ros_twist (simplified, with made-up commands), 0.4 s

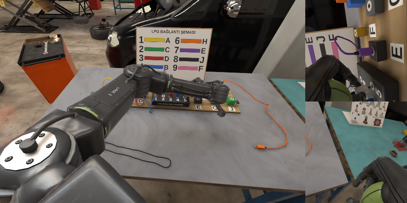R 494 -396 1037, 3 17 -98, 98 -17 0, 12, tips 15 28 124, 15 66 125, 6 44 74, -10 40 66, -21 39 60. L 611 250 899, -9 77 -63, -100 -8 5, 2, tips 17 -34 124, 16 -58 126, 7 -45 62, -10 -43 56, -22 -42 51. Base. Head 39 45. Camera 86 49 1375, 55 44 -71, 63 -78 0

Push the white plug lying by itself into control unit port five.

right_twist: {linear: {x: 0.000, y: 0.000, z: 0.000}, angular: {x: 0.00, y: 0.00, z: 0.00}}
right_gripper: {position: 0.012}
right_thumb: {thumb_x: 0.000, thumb_y: 0.000, thumb_z: 0.000}
right_index: {index_x: 0.000, index_y: 0.000, index_z: 0.000}
right_middle: {middle_x: 0.000, middle_y: 0.000, middle_z: 0.000}
right_ring: {ring_x: 0.000, ring_y: 0.000, ring_z: 0.000}
right_little: {little_x: 0.000, little_y: 0.000, little_z: 0.000}
left_twist: {linear: {x: 0.000, y: 0.000, z: -0.013}, angular: {x: 0.01, y: 0.01, z: 0.00}}
left_gripper: {position: 0.000}
left_thumb: {thumb_x: 0.000, thumb_y: 0.000, thumb_z: 0.000}
left_index: {index_x: 0.000, index_y: 0.000, index_z: 0.000}
left_middle: {middle_x: 0.000, middle_y: 0.000, middle_z: 0.000}
left_ring: {ring_x: 0.000, ring_y: 0.000, ring_z: 0.000}
left_little: {little_x: 0.000, little_y: 0.000, little_z: 0.000}
cmd_vel: {linear: {x: 0.000, y: 0.000}, angular: {z: 0.000}}
head: {pan: 0.00, tilt: 0.00}
